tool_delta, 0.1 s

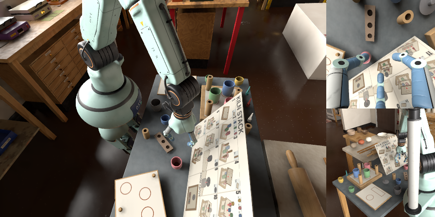R 26 577 340, 0 100 1, 99 0 16, 62, tips 0 -39 147, 34 19 147, -33 19 147. Base. Camera 705, -7 76 65, 100 9 0

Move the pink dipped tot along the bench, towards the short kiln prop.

R466474522500499500501t500500500i500500500m500500500 B500500500
